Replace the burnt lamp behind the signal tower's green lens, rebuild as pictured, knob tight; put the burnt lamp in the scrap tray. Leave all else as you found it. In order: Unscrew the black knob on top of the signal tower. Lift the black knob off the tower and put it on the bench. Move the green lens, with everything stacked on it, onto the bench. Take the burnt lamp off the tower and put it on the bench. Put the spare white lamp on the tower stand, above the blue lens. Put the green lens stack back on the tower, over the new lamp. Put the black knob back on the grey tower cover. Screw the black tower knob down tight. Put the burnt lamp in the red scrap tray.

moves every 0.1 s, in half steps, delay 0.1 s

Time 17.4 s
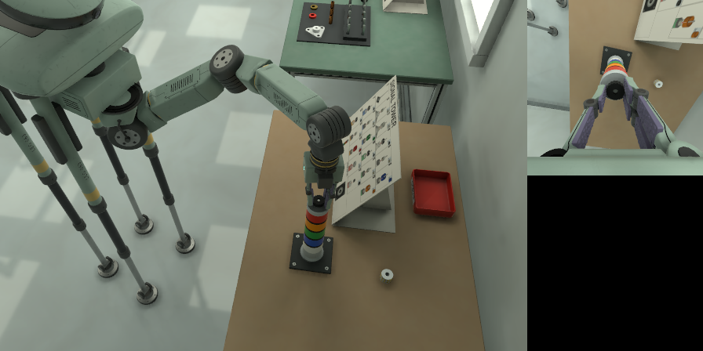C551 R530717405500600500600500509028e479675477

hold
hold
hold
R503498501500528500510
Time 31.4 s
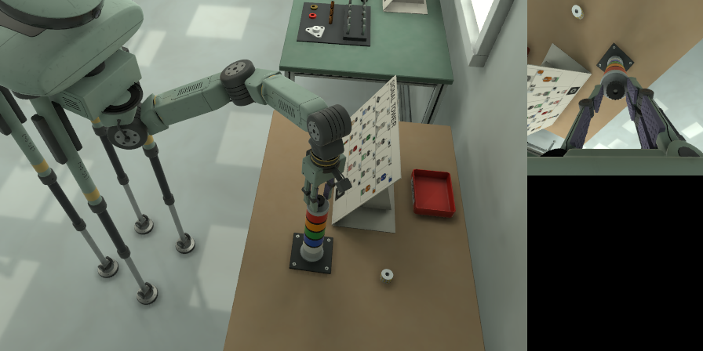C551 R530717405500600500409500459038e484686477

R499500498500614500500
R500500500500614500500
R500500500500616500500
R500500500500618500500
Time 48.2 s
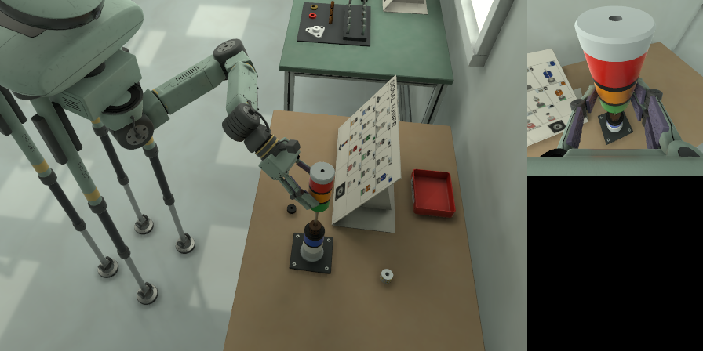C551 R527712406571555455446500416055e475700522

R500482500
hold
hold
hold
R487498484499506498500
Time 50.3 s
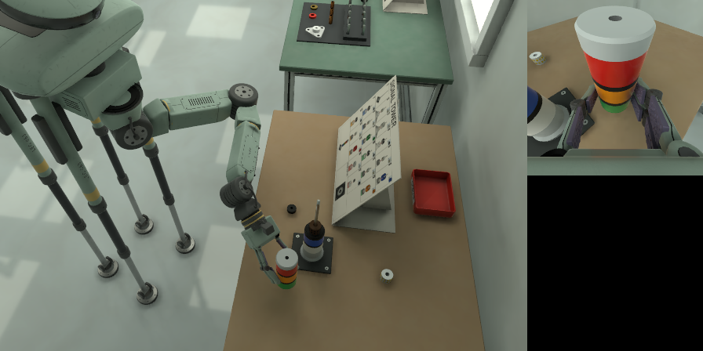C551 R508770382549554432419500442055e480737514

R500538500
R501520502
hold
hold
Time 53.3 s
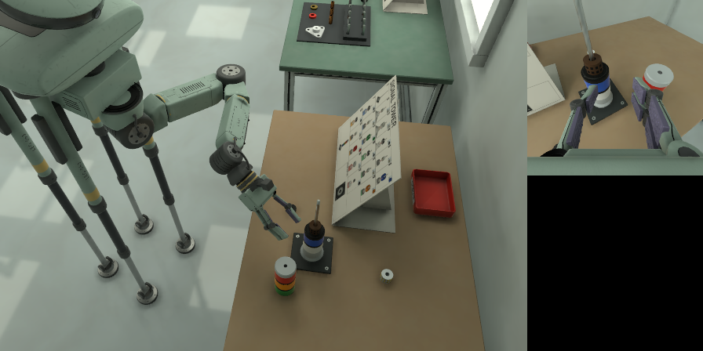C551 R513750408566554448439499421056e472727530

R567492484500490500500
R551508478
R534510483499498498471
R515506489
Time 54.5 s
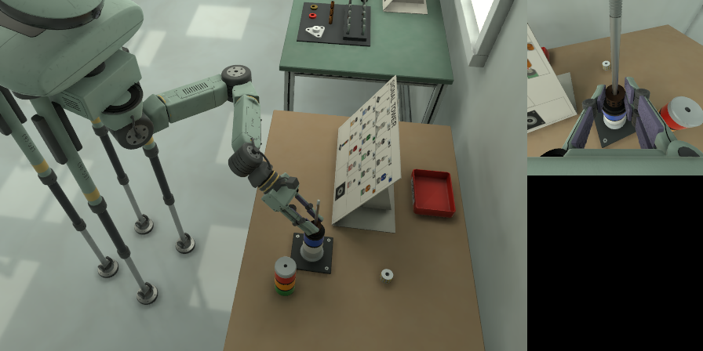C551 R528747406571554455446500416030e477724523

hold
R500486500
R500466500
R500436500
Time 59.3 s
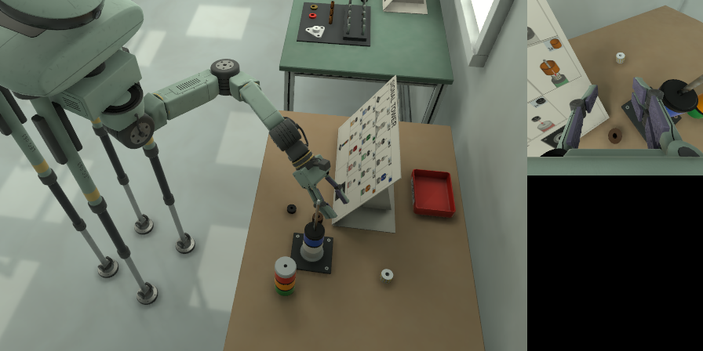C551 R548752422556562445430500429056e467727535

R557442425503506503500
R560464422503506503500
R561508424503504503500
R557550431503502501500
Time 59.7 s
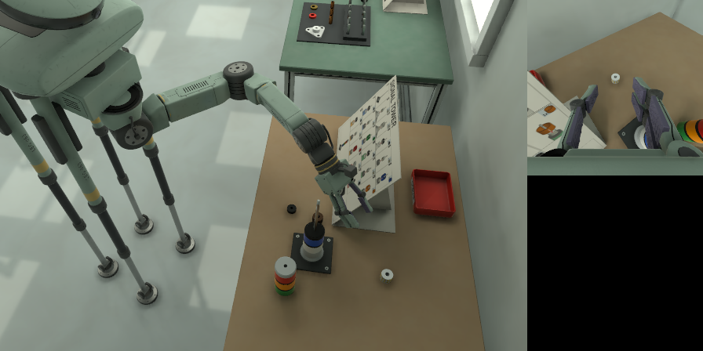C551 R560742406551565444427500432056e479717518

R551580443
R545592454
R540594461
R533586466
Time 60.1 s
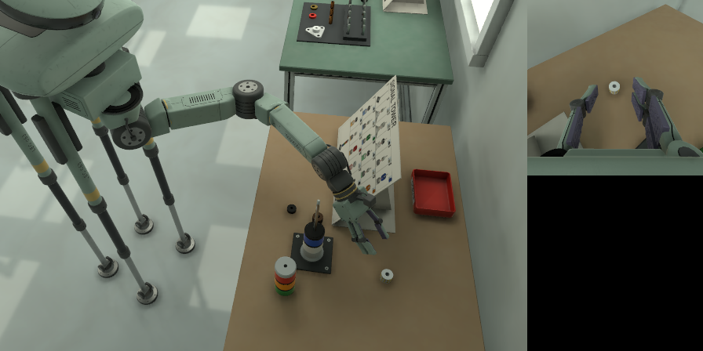C551 R570757394550566444426500433056e486723503

R525566476
R514540487
R507520495
hold
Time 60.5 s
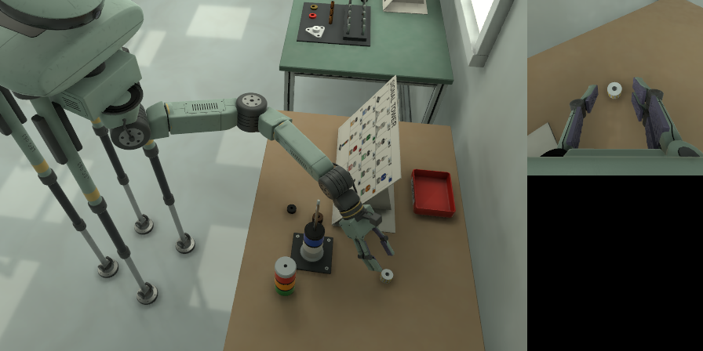C551 R575768390551566444426500433056e488730495

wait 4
R500502500
hold
R500502500
hold
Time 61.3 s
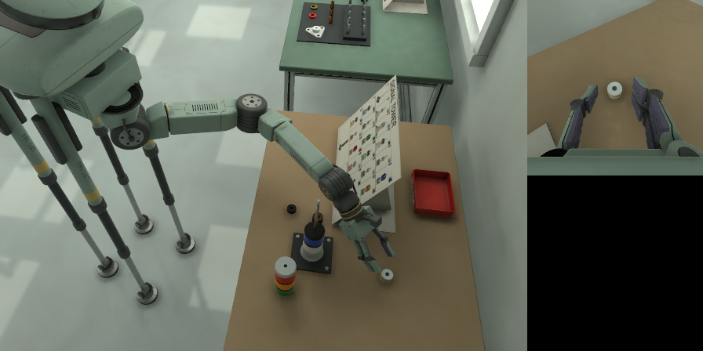C551 R575769390551566444426500432056e488730495

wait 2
R507512495
R512526488
R518542481
R519546479
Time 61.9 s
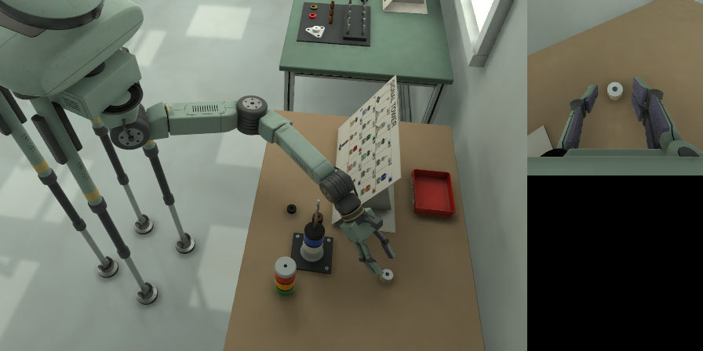C551 R576772389551566444426500432056e488732493

R515536485
R509522490500500500470
R507508495
R503504497
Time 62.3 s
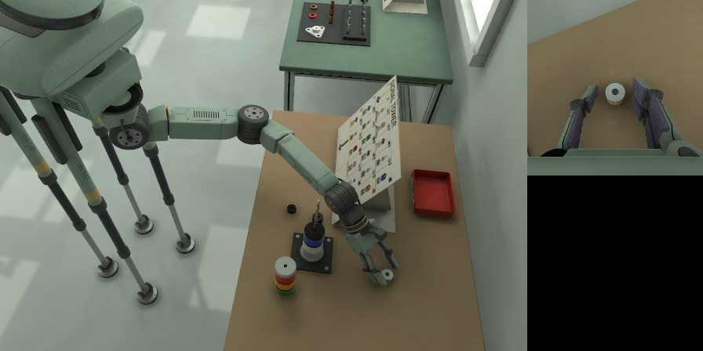C551 R579779385551566444426500432056e488735487

R502502499
hold
hold
hold
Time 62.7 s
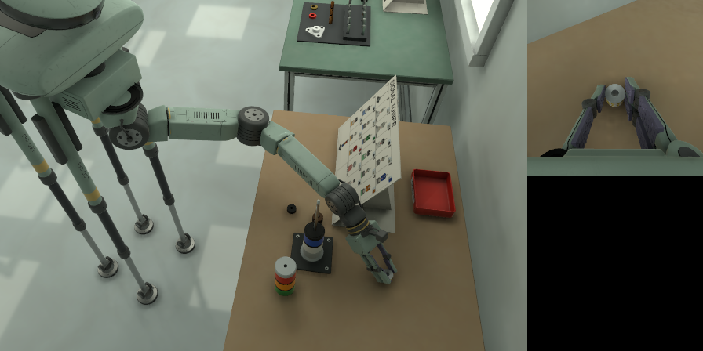C551 R580780385551566444426500432031e488735486

hold
R500500500500500500494
hold
hold
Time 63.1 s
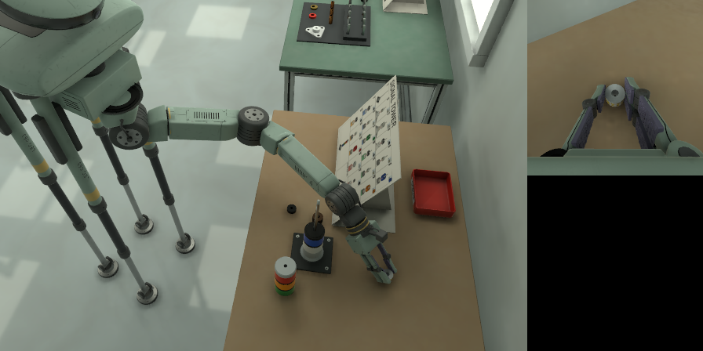C551 R580780385551566444426500432031e488735486

R500482500
R498458501
R491426510
R481408521
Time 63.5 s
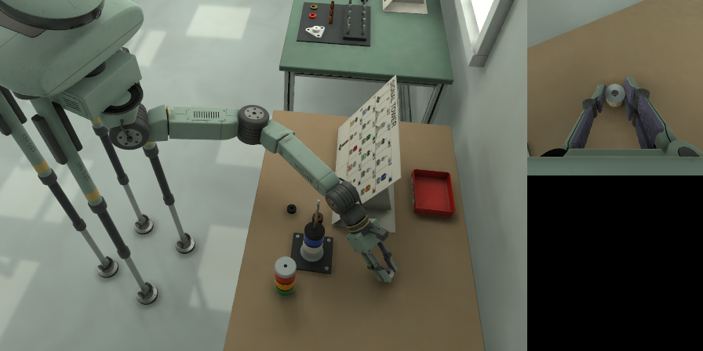C551 R579776385551566444426500432030e489733487

R470398531
R464404537
R461406541
R459404542
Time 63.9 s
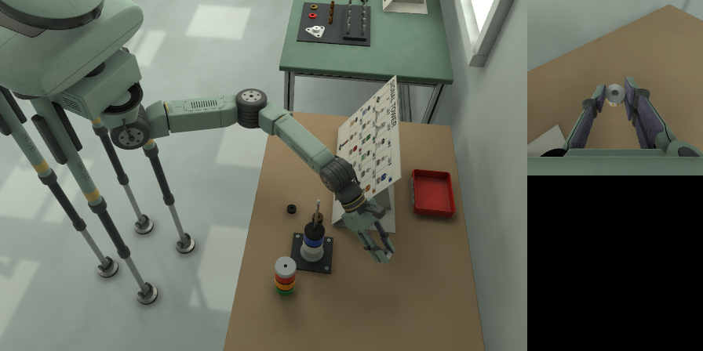C551 R574757390551565444426500432030e488724496

R458406538
R456408534
R448408527e483442536
R443408520
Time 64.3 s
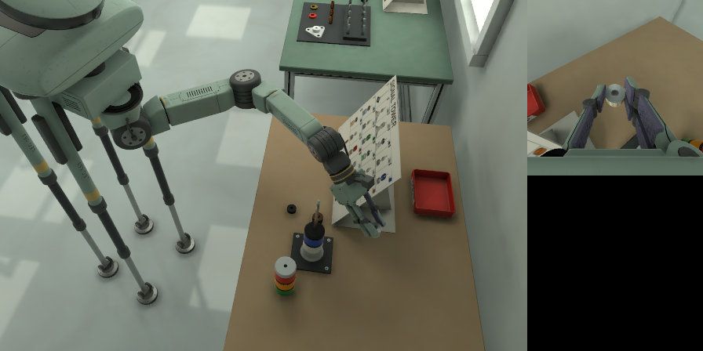C551 R565737399551565444426500432030e485714507

R437410514
R433414512
R424426511501500502500
R413440511
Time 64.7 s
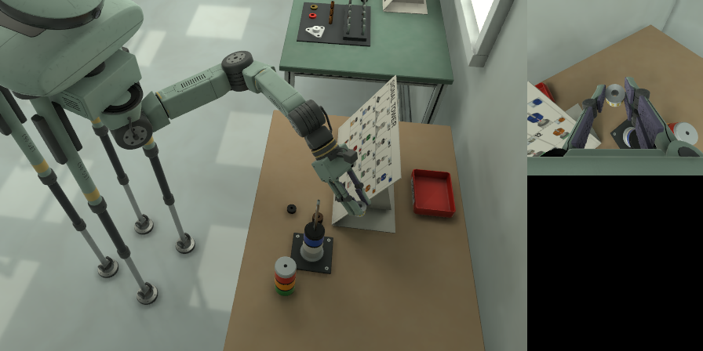C551 R552718402551565444426500432030e480703513

R407464512
R414486513
R434500509
R459504505
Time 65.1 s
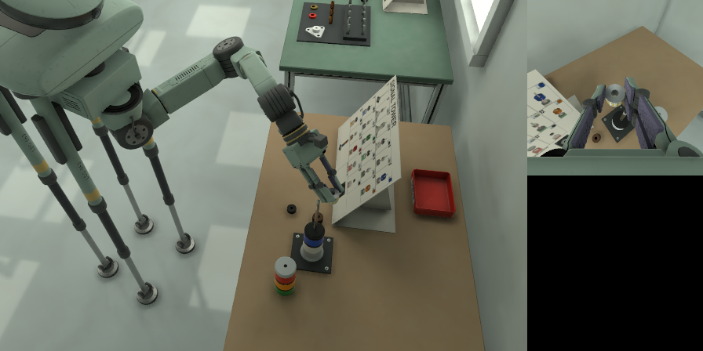C551 R534710405552565445427500432030e475696521

R481502502
hold
hold
hold
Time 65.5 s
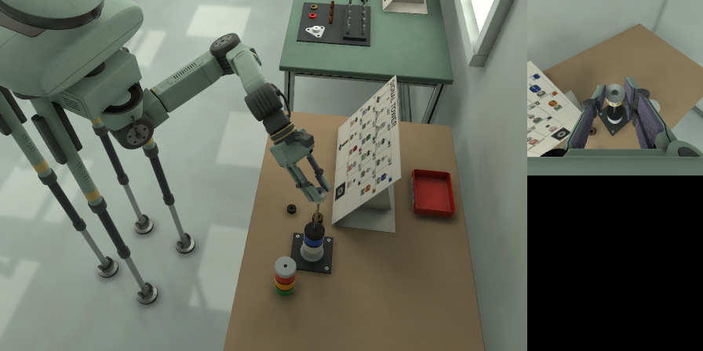C551 R529710406551566445426500432030e473696523

hold
R500510500
R500522500
R502536499
R500550500
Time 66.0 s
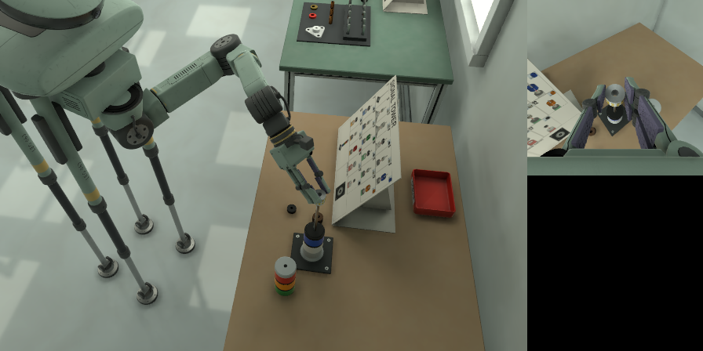C551 R529713406551566445426500432030e473697523

R500570500
R500584500
R500594500
R500590500
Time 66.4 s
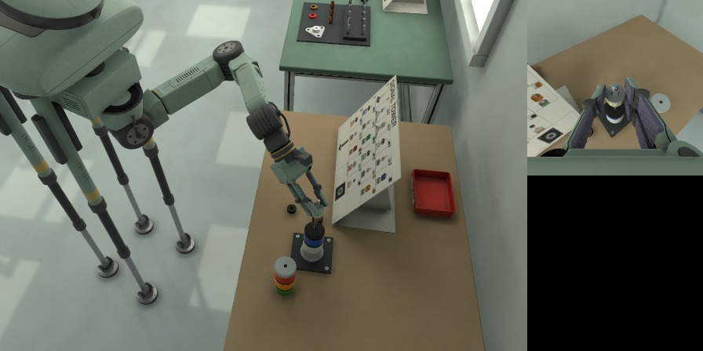C551 R529728406551566445426500432030e474704525

R500580500
R500568500
R500550500
R500530500
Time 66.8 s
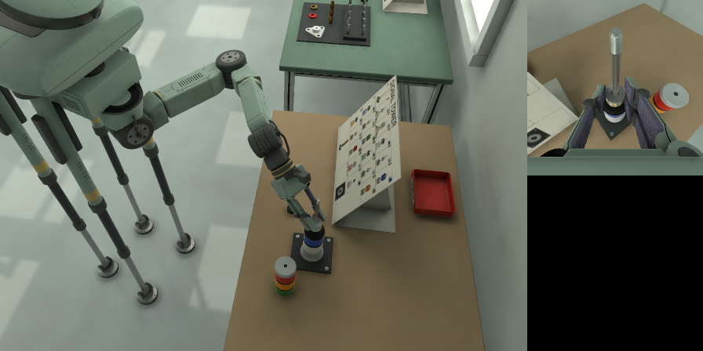C551 R529744406551566444426500432030e474713526

R500512500
hold
hold
R500502500500500500512
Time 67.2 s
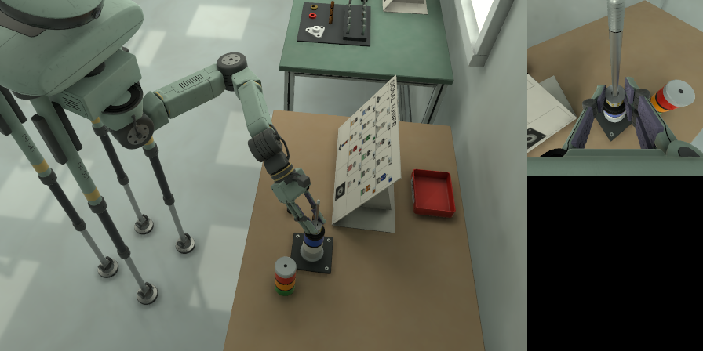C551 R529747406551566445426500432030e474715526

hold
hold
hold
hold
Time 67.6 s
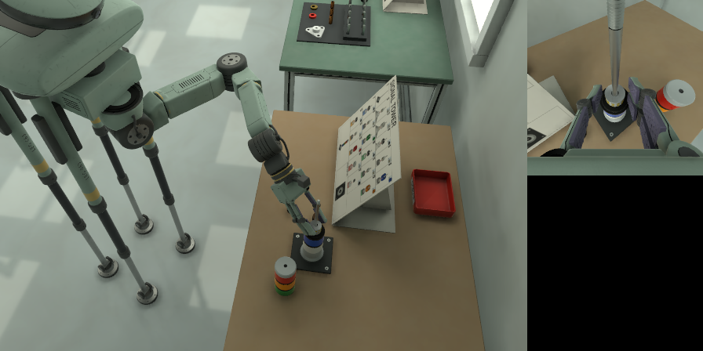C551 R529747406551566445426500432042e474715527

hold
R487492515500500500514
R470488531
R443492540499500498500
R425504537497504497532
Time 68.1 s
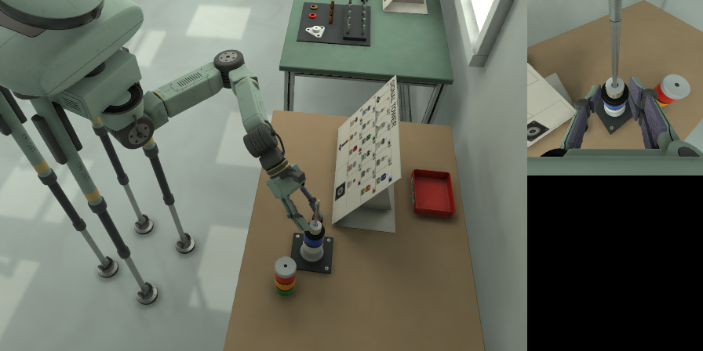C551 R525745410551566445427500432050e472715530

R423536507494508496500
R429566476493510494500
R430584454493510494500e507574486
R431584451492510492500e506578484
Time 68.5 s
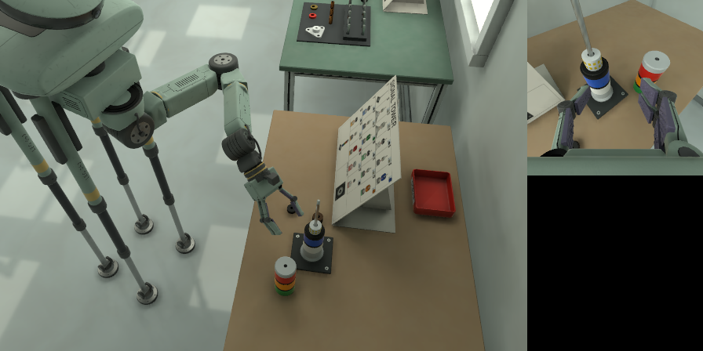C551 R510754410551561439423500436078e466722537

R433576457491510493500e498586481
R442568462491510495500
R460548474495508498500
R473532483497504499500
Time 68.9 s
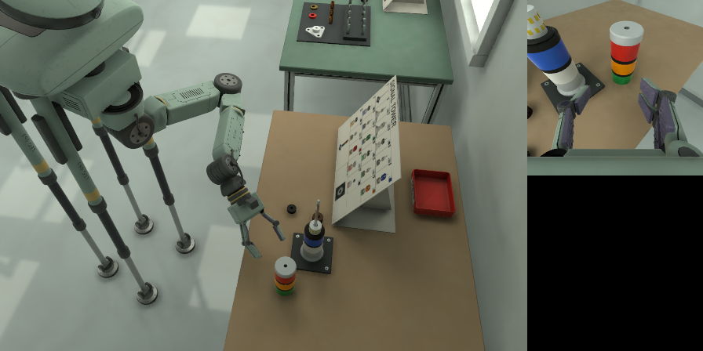C551 R497769401549555432419500441078e466740533

R488514492499502498500
hold
hold
hold
R509506485
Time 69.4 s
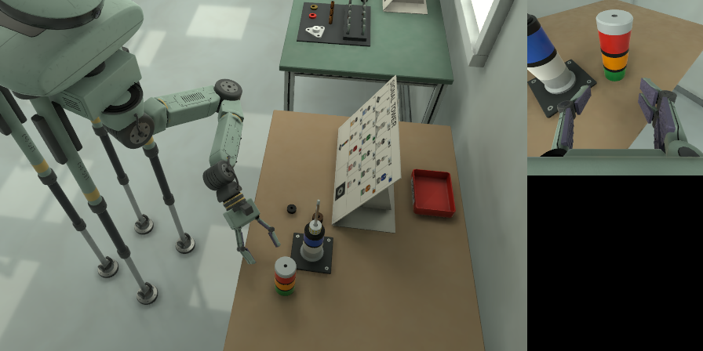C551 R494772400548554431418500443078e466745532

R519512468
R529518452e532512453
R535520445e535510445
R538522442e533512444
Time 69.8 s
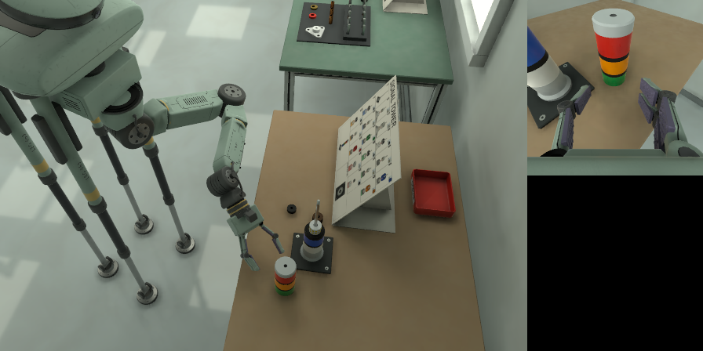C551 R498774394548555431418500443078e470747526

R538520447e527512447
R529516461e518510462
R517510475500500500471e511506476
R508504488e504504489
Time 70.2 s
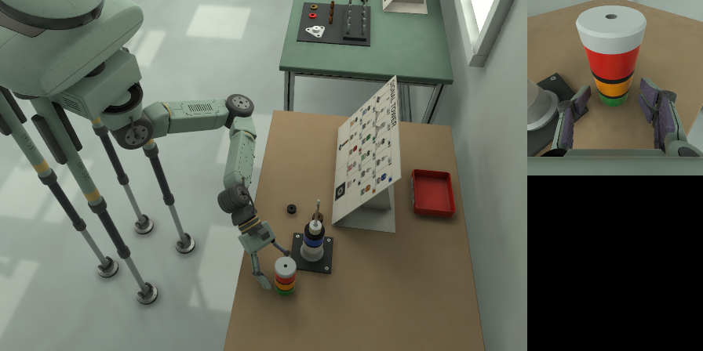C551 R505778383548555432418500443078e476749515

R504502494e502502495
R504502498e500502500
hold
hold
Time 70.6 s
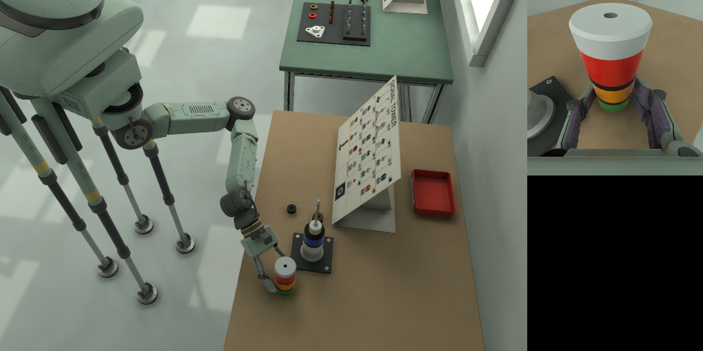C551 R507779381548555432418500443057e476749514

hold
hold
R500500500500500500492
hold
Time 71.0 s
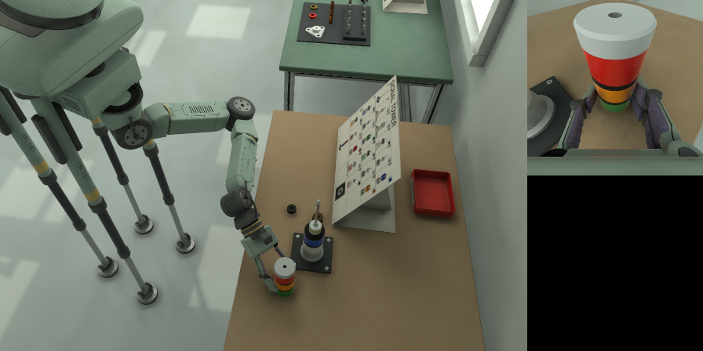C551 R507779381548554431418500443055e476749514

hold
R500482500
R500458500
R503426503500498500500e517452499
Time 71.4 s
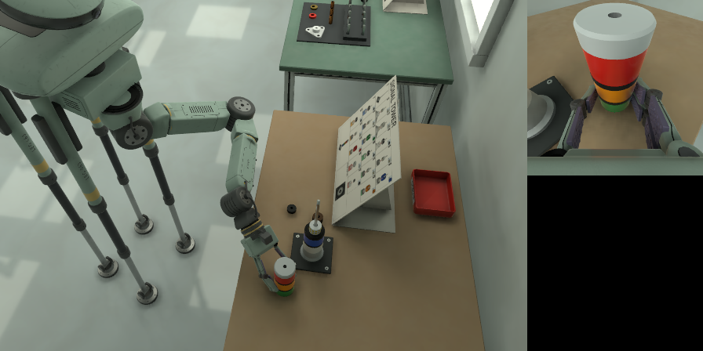C551 R507778381548555431418500443055e476749514

R508404508500494500500e520436502
R511390515498492501500e517430504
R513392516498492501500e512432503
R517392519499492498500e509432500
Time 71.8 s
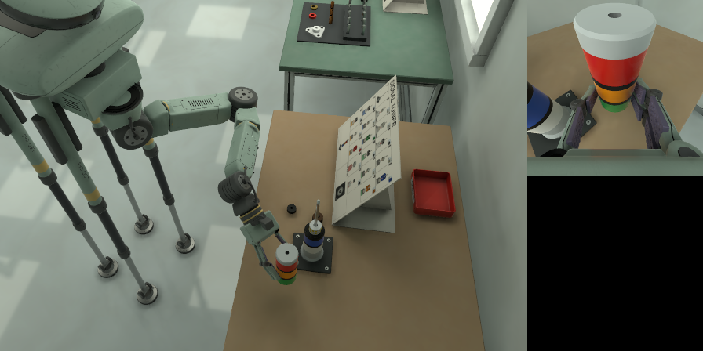C551 R508760383550555433420500440055e480737514

R517394519499492498500e506432499
R517394519500490500500
R520392520500490500500
R518390521500490500500
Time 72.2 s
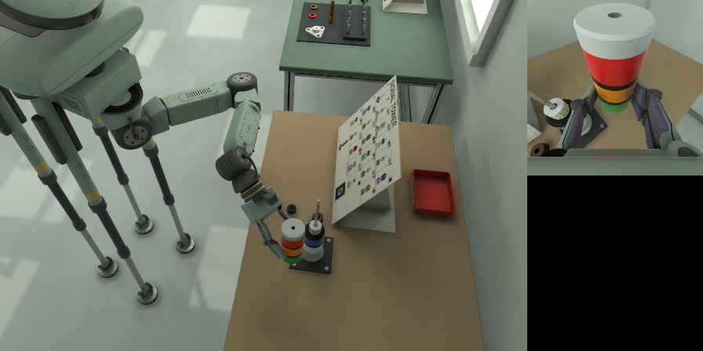C551 R511738387555555436424500435055e481723514

R519394524499490498500
R527398532499486498500
R536412543500480500500
R550442559500474500500e484458522
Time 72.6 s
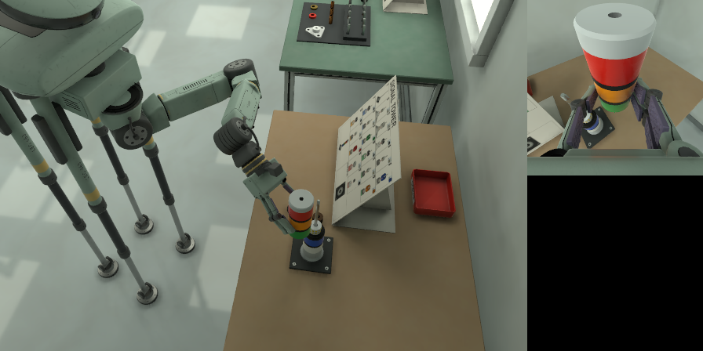C551 R517714393561555442431500428055e480707515

R556478569499470498500
R544512557499476498500
R529532536500484500500
R513538514
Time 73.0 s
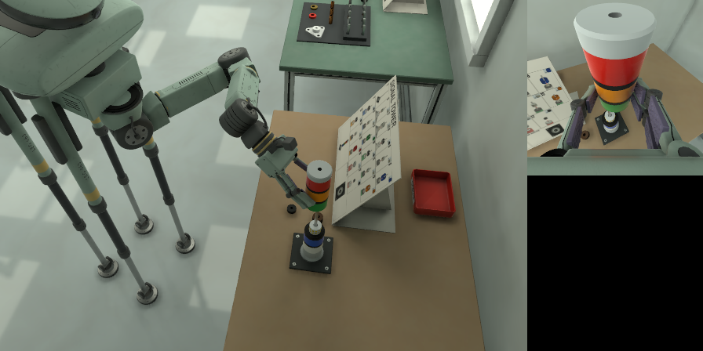C551 R526710405569554453444500417055e478705519

R504530505
R498518501
hold
hold
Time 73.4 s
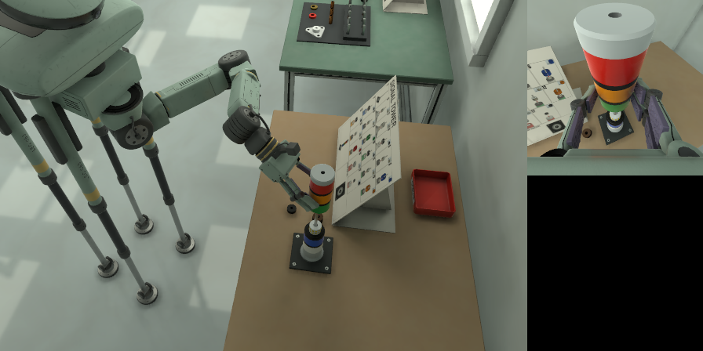C551 R527716406571555455446500416055e477708521

hold
R499510498
R497522499
R498528501
R500526500
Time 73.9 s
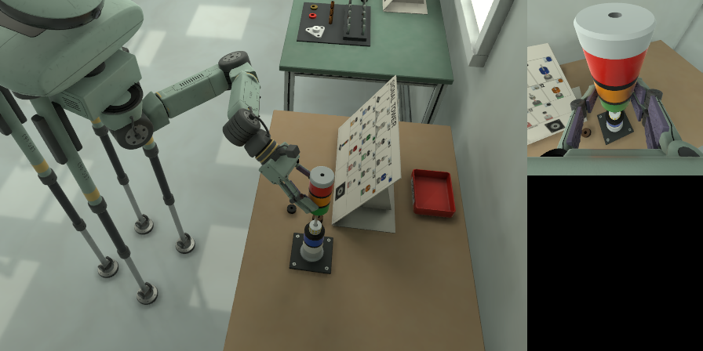C551 R527718406571555455446500416055e478710521

R500522500
R500516500
hold
hold
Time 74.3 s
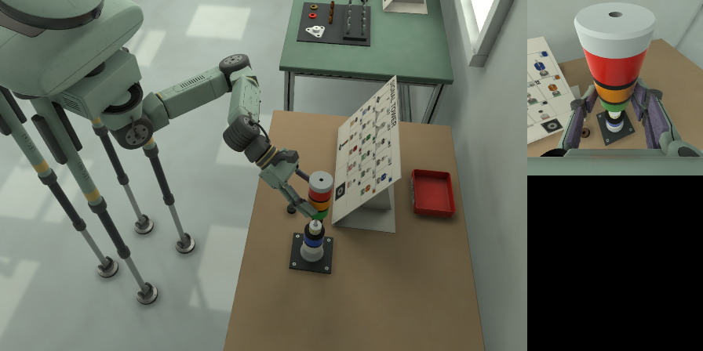C551 R527722406571554455446500416055e478712521

hold
hold
R501514502
R501528502
